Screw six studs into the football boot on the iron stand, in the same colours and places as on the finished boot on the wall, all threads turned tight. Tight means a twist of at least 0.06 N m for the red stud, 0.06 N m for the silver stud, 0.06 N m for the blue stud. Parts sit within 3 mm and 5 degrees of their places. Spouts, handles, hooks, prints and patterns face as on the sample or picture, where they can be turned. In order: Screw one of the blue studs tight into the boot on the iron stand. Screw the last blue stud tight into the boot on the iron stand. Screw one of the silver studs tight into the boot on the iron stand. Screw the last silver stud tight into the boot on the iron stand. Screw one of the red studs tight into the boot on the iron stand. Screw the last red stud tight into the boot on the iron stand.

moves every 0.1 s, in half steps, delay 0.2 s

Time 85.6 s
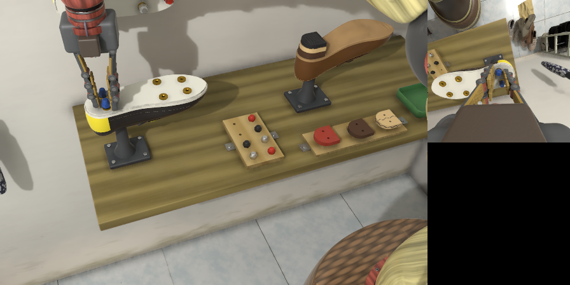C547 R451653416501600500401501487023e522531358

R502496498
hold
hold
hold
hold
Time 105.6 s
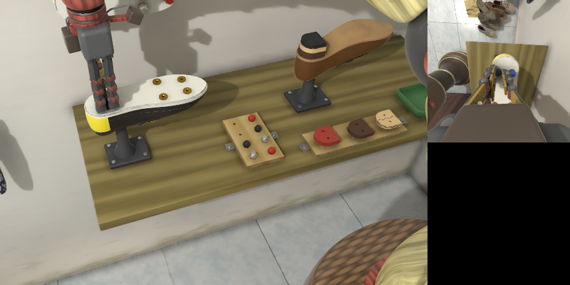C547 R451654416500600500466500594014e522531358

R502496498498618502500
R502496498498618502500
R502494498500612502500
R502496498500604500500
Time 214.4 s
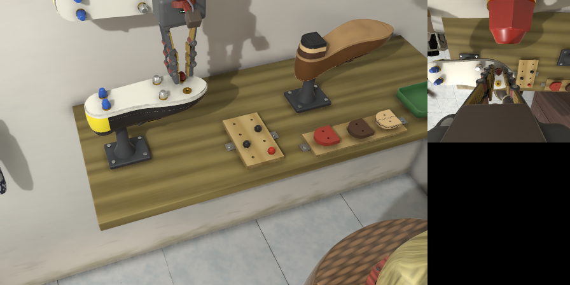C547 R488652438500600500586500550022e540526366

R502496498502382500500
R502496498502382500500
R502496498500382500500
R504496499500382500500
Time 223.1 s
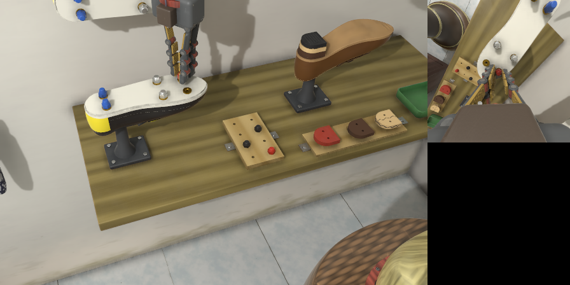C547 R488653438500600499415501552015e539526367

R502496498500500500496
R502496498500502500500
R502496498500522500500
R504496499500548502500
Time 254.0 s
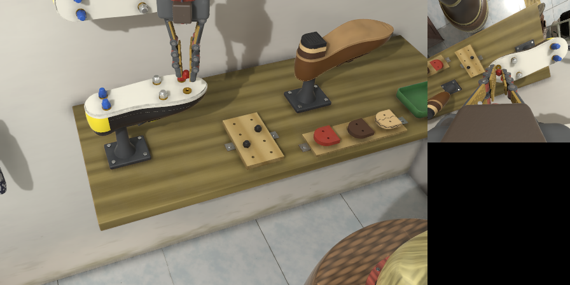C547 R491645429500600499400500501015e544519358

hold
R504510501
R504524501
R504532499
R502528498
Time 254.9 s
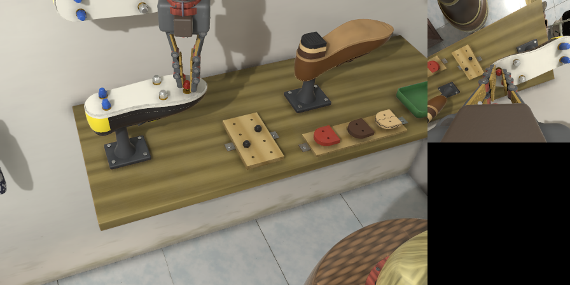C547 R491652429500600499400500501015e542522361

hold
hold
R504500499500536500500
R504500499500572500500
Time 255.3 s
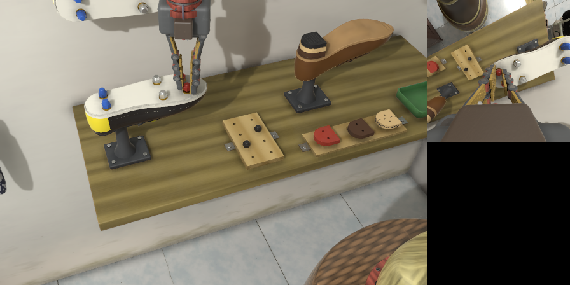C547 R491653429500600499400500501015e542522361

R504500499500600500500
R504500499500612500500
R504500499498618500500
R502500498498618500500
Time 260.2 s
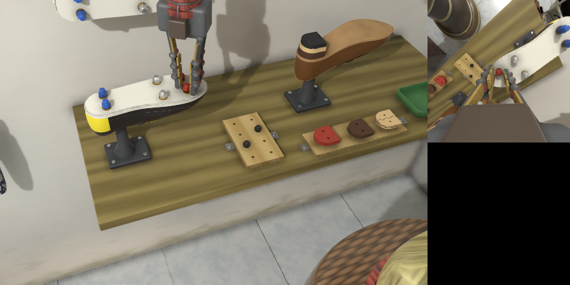C547 R491653429500600499400500508023e542522361

R502496498500494500500
hold
R502498498500500500489
hold
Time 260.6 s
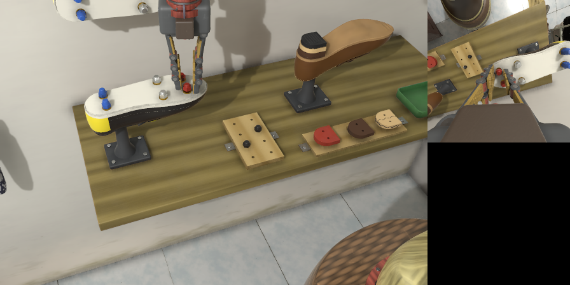C547 R491653429500600500400500495023e542522361

hold
hold
hold
hold
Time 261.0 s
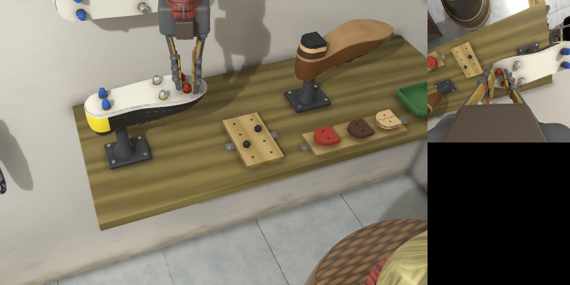C547 R491653429500600499400500494016e542522361

hold
R504496499500500500496
R504496499500504500500
R504496499500532500500
R504496499500568500500
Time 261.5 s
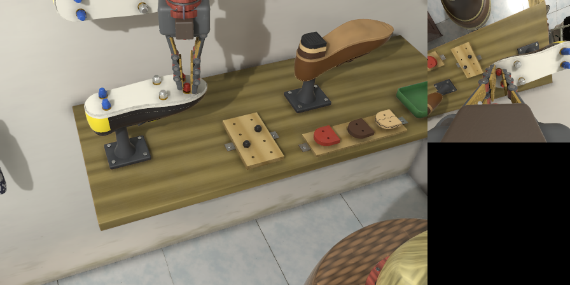C547 R491653429501600499400501494015e542522361

R503496496500598500500
R503496496500612500500
R503496496500616502500
R502496498500618502500
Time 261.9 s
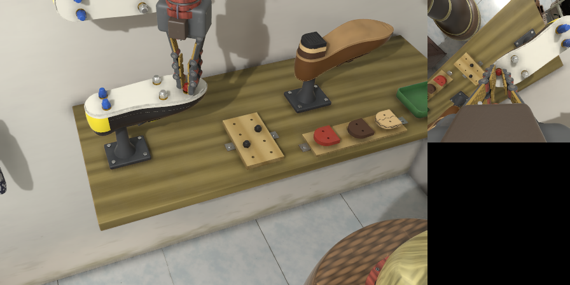C547 R491653429501600500410501544015e542522360

R502496498500618502500
R502496498498618500500
R502496498498618502500
R502496498498618502500
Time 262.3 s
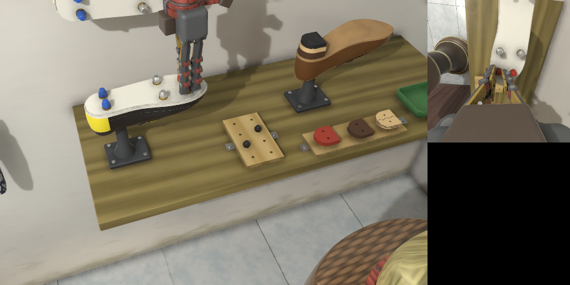C547 R491653429500600500462500593015e543522360

R502496498500618502500
R502496498500618500500
R502496498500618500500
R502496498498618502500
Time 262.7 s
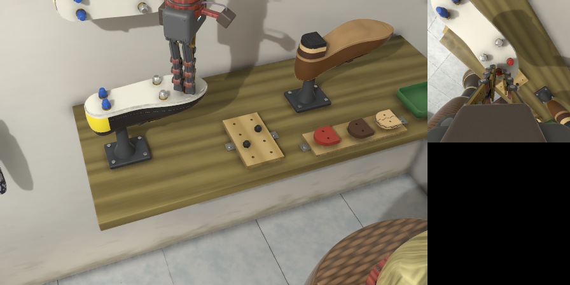C547 R491653429500600500543500590015e543522360

R502496498500612502500
R502496498500604502500
R502496498500570502500
hold
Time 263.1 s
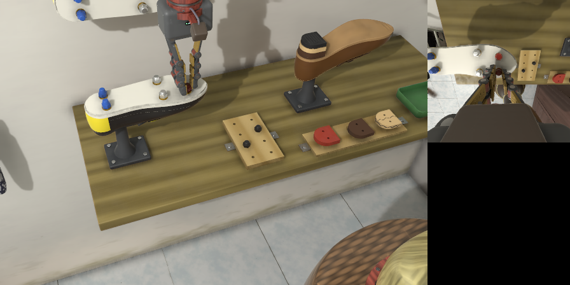C547 R491653429500600500595500530015e542522360

R502496498500506500500
hold
hold
R502496498500500502510
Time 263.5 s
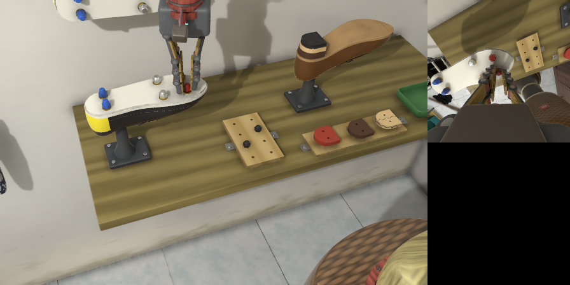C547 R491653429500600501600500499015e542522360

R502496498500500500508
R502496498500500500500
hold
R504496501500498502500
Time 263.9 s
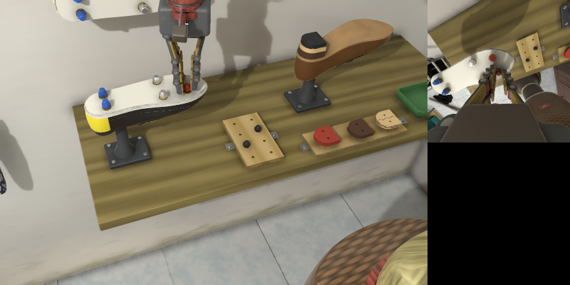C547 R491653429500600500600500499015e542522360

R504496501500468500500
R504496499500430500500
R502496498500402500500
R502496498500390500500
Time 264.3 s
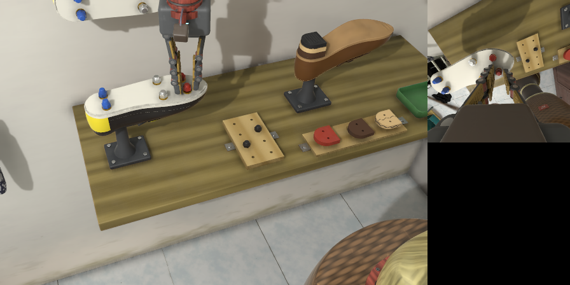C547 R491653429500600500600500507023e543522360

R502498498502384500500
R504498499502380500500
R504496499500380500500
R502496500500382500500
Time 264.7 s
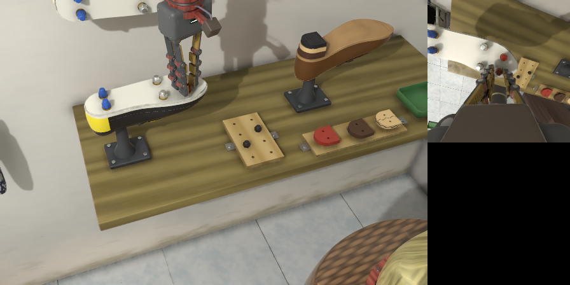C547 R491653429499600500561500579023e543522360

R502498498502382500500
R502498498502382500500
R502496498502382500500
R502496498500382498500
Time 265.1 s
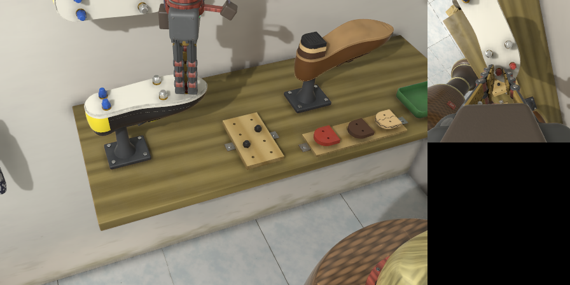C547 R491653429499600499492501600023e543522361

R504496499500382498500
R502496498500382500500
R502496500502388502500
R504496499502398500500
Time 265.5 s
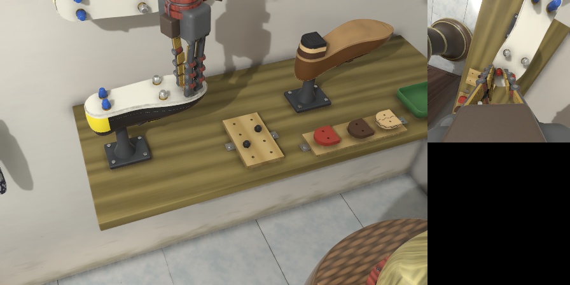C547 R491653429501600499421501561023e542522361

R504496499500432500500
R502496498500470500500
hold
hold
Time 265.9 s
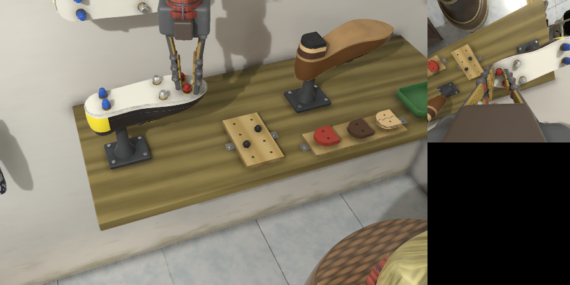C547 R491653429501600499400500496023e542522361

R502496498500500500489
hold
hold
R504498499
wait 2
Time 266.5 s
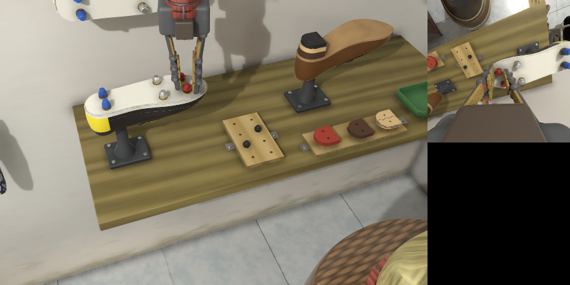C547 R491653429501600500400501494022e542522360

hold
hold
R504496499500504500496
R504496499500532500500
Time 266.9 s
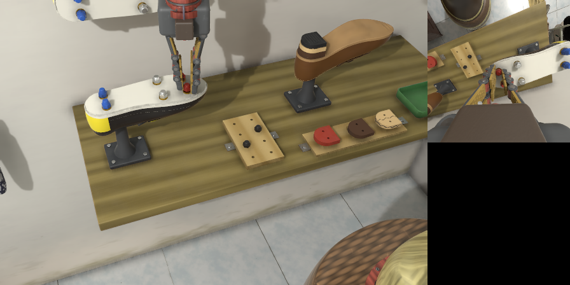C547 R491653429500600500400500494015e542522360

R502496498500568500500
R502496498500598502500
R502496498500612502500
R502496498498618502500
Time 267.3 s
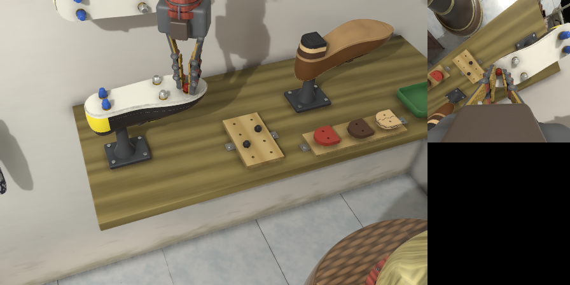C547 R491653429501600500403501525014e542522360

R502496498498618500500
R502496498498618500500
R502496498500618500500
R502496498500618502500
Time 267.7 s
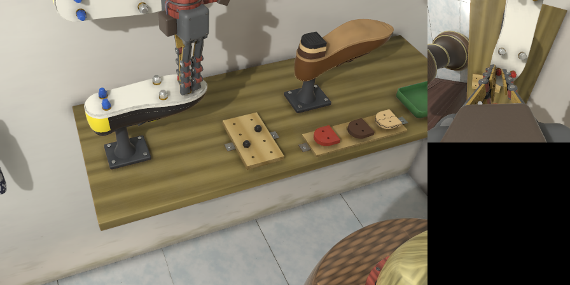C547 R491653429500600500462500593014e542522360

R502496498500618502500
R502496498498618502500
R502496498498618502500
R502496498500618502500
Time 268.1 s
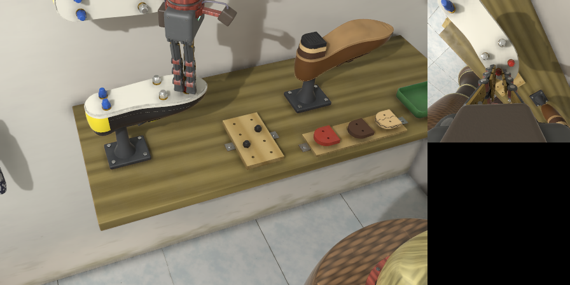C547 R491653429500600500534500594014e542522360

R502496498500618502500
R502496498500612502500
R502496498498602502500
R502496500500570502500
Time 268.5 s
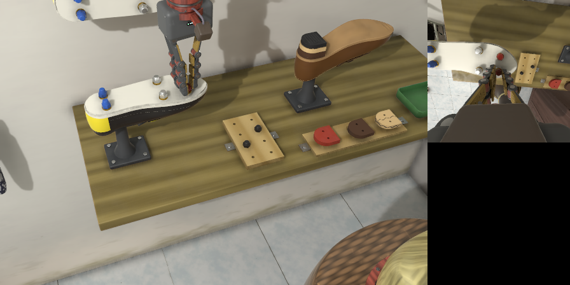C547 R491653429500600501595500530014e542522360

hold
R502496500500506500500
hold
hold
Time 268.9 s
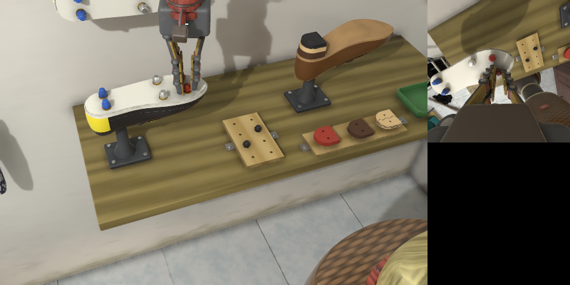C547 R491653429500600500600500499014e542522360

R502496498502500502510
R502496498502500502508
R502496500500500500500
hold
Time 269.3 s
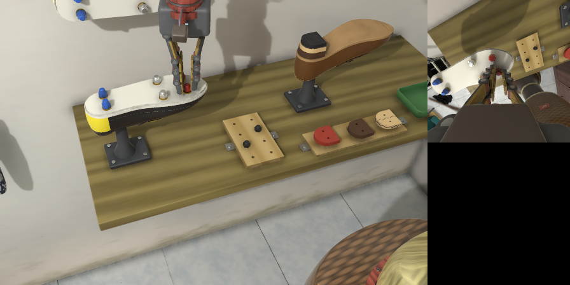C547 R491653429500600500600500499014e542522360

hold
hold
R505496497500498500500
R503496496500468500500
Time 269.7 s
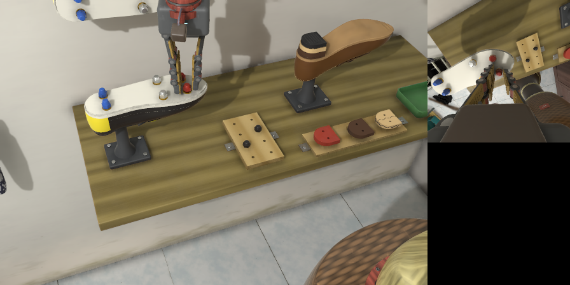C547 R491653429500600500600500499023e542522360

R502496498500430500500
R502498498500402500500
R504498499502388500500
R504496499502384500500
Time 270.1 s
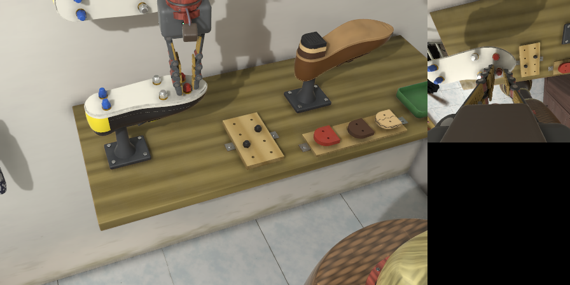C547 R491653429500600500595500530023e542522360

R502494498500382500500
R502496500500382500500
R502498500500382500500
R502498498500382500500
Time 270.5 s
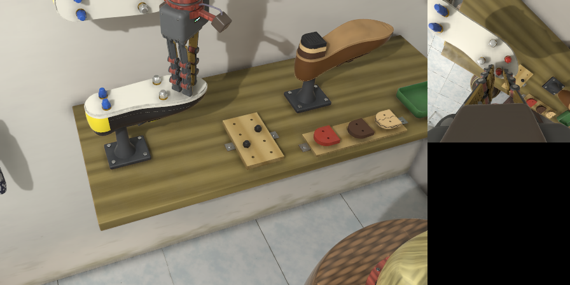C547 R491653429500600500543500590023e543522360

R502496498500382500500
R504496499502382500500
R504496499502382500500
R502496498502382500500
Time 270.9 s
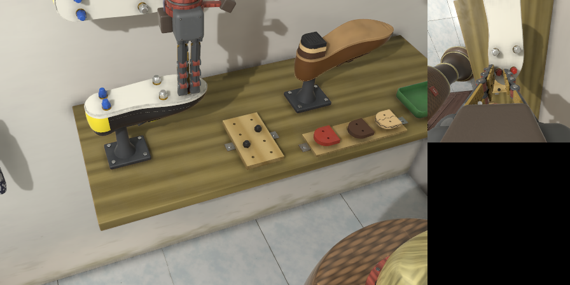C547 R491653429500600499453501588023e542522361

R502496498500382500500
R502498498500388500500
R502498498500398500500
R502496498502430500500
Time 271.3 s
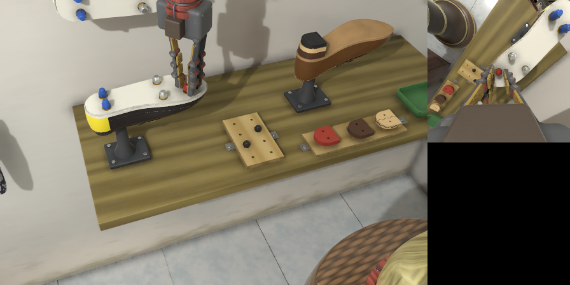C547 R491653429500600499406501535023e542522361

hold
R504496499500494500500
hold
hold
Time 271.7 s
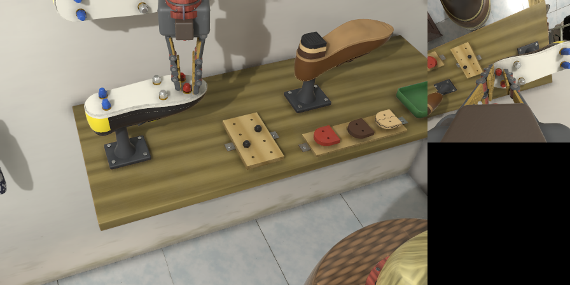C547 R491653429501600500400500495023e542522360

R502496500500500500489
hold
hold
hold
hold
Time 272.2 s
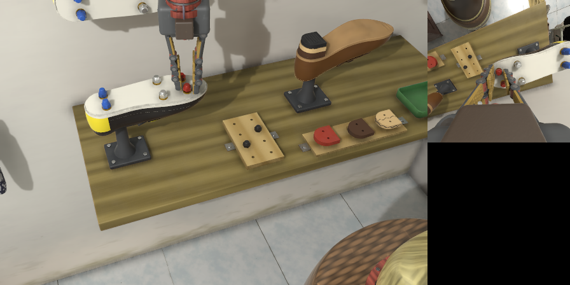C547 R491653429501600499400501494023e542522361

hold
hold
hold
R504498499500504500496
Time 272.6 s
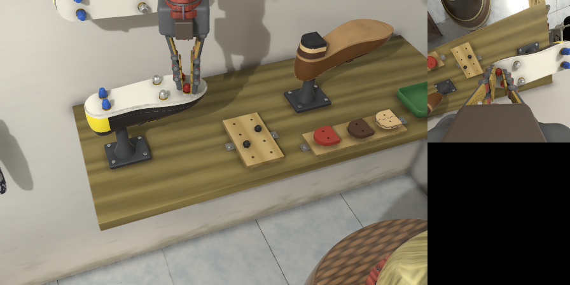C547 R491653429501600499400501495015e542522361

R504498499500532500500
R504498499500568500500
R504498499500598502500
R504498499500612502500
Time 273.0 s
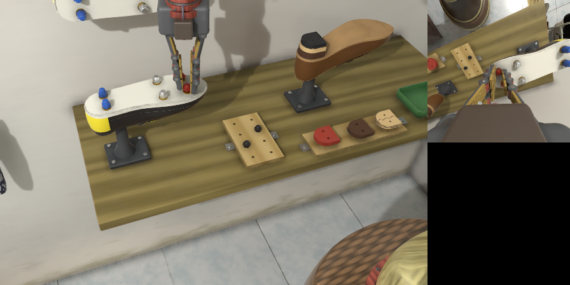C547 R491653429501600499400501503014e542522361

R504498499500616500500
R502498498498618500500
R502498498498618500500
R502498498498618500500
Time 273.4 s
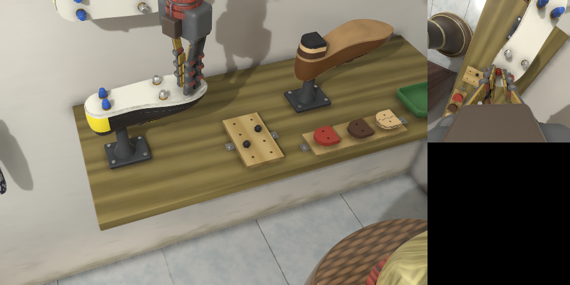C547 R491653429500600500428500570014e542522361

R502498498500618500500
R502498498500618500500
R502498498500618502500
R502498498500618502500
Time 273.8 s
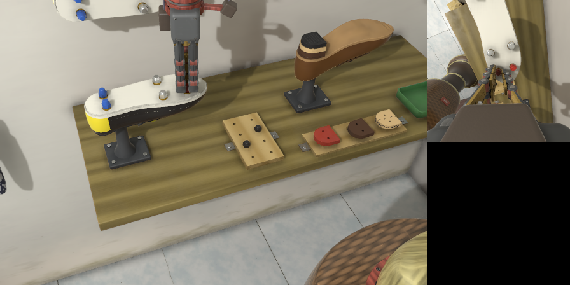C547 R491653429500600500514500599014e542522360

R502498498498618502500
R502498498498618502500
R502498498500612502500
R502498498500602502500
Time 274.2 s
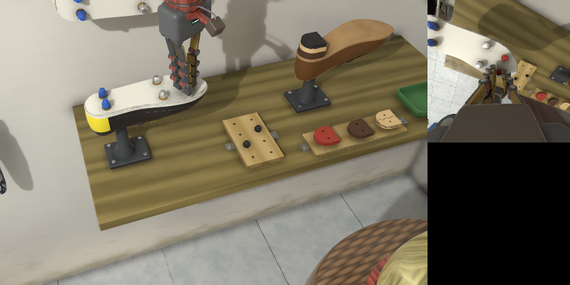C547 R491653429500600500576500565014e542522360

R502498498500570502500
hold
R502496498500506500500
hold
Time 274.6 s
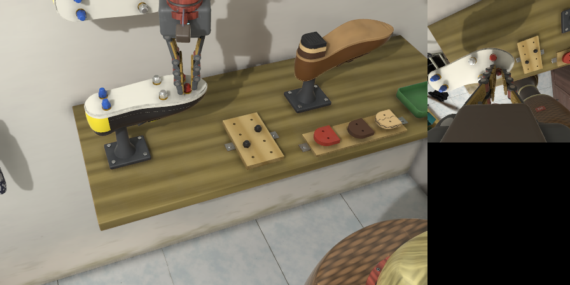C547 R491653429500600500600500502014e542522360

hold
R502496498500500502510
R502496498500500502508
hold
R502496498500500500500
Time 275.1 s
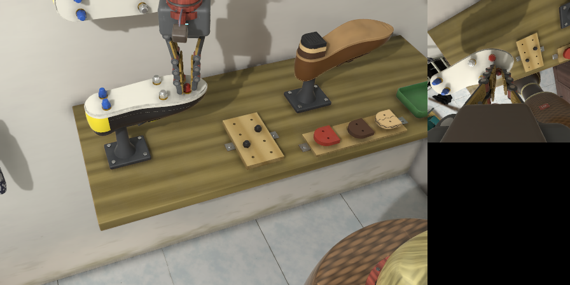C547 R491653429500600500600500499014e542522360

hold
R502498500
R502498500500498500500
R504496501500468500500
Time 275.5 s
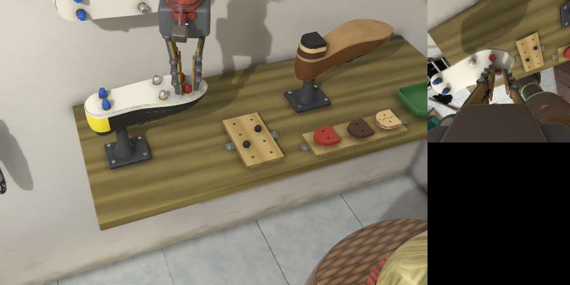C547 R491653429500600500600500499023e542522360

R502496498500430500500
R502496498500402500500
R502496498502390500500
R504496499502384500500
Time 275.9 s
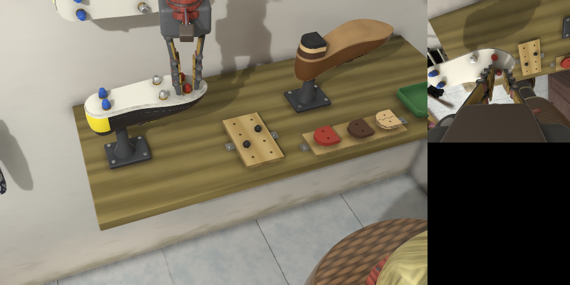C547 R491653429500600500598500522023e542522360

R504498499500382500500
R502498498500380500500
R502496500500382500500
R502496498502382500500
